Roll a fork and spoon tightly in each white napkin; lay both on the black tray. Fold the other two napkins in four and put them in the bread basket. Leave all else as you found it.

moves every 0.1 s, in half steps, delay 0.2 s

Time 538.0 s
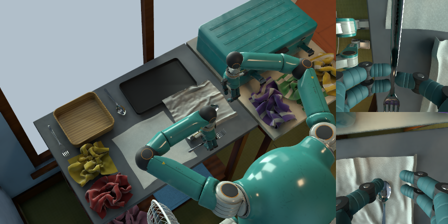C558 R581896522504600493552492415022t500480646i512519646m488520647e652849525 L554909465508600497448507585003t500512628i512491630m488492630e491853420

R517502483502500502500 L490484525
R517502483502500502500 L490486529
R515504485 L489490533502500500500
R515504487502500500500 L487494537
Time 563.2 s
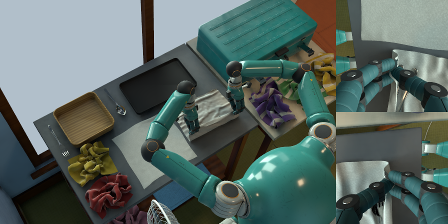C558 R590905508517594471549466420000t500493645i512503647m488503647e654856525 L538904479517594470452534581000t500507646i512496647m488496648e496853428

R491512515494500496500 L486518521494500498500e515498519
R491516513494500496500 L486520521494500498500
R491516511494500498500e486500497 L489520517494500496500
R493516510e488490499 L491520513
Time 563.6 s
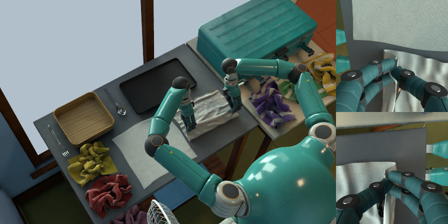C558 R588907511521592466547460422000t500493645i512503647m488503647e650857524 L535907484520592466453540579000t500507646i512496647m488496648e499851432

R495514510e492490499 L493520512
R497518508 L495522510
R496516506 L495518508
R500514504 L498514504
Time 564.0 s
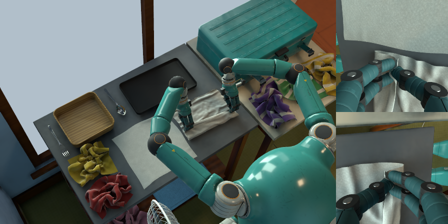C558 R587910513522591464547458423000t500493645i512503647m488503647e647856524 L533911487522591464453542578000t500507646i512496647m488496648e502854435

R500504502
hold
hold
R500500500500500498500
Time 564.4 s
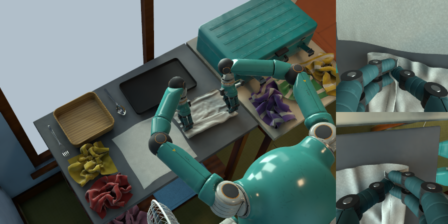C558 R586913514521591464547458422000t500493645i512503647m488503647e647857524 L532913488522591464453542578000t500507646i512496647m488496648e503855436

hold
hold
hold
hold
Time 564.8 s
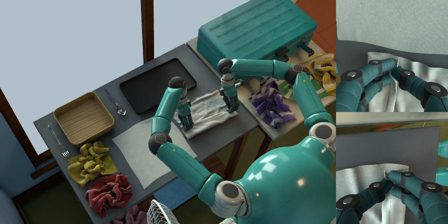C558 R586913514522591464547458422000t500493645i512503647m488503647e646857524 L532913488522591464453542578000t500507646i512496647m488496648e503855436

hold
hold
hold
hold
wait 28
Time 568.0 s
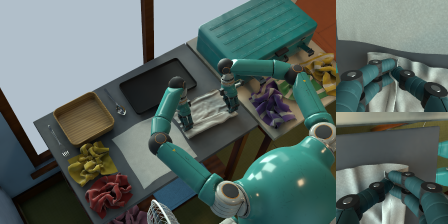C558 R586913514522591464547458422000t500493645i512503647m488503647e646857524 L532913488522591464453542578000t500507646i512496647m488496648e502855436

hold
hold
hold
hold
hold
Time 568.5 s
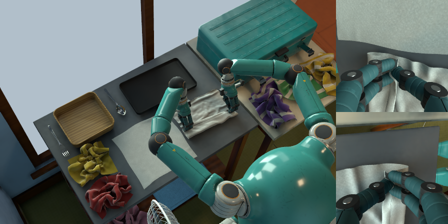C558 R586913514522591464547458422000t500493645i512503647m488503647e646857524 L532913488522591464453542578000t500507646i512496647m488496648e502855436

hold
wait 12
R500504502 L498504500
R500506502 L498506500
R500508502 L498508500498498500500
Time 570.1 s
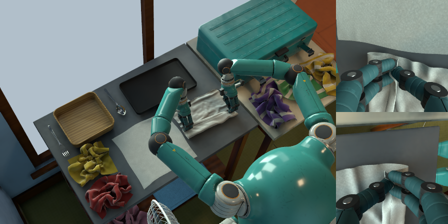C558 R586913514522591464547458422000t500493645i512503647m488503647e646857524 L532913488522591464453542578000t500507646i512496647m488496648e502855436

R500508502 L498506500
L500504500
hold
R500500500
